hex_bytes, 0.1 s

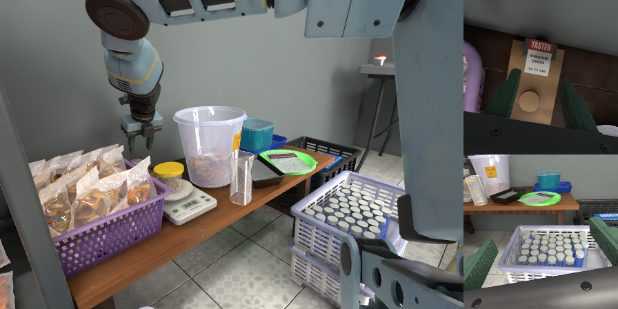R 688 264 552, -77 7 64, 62 -18 77, 110. L -298 292 794, -27 92 30, 73 0 68, 46. Base. Camera 410, 0 37 93, 100 0 0

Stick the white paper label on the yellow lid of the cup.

8008008008008008000008078008038038027F993D800800800
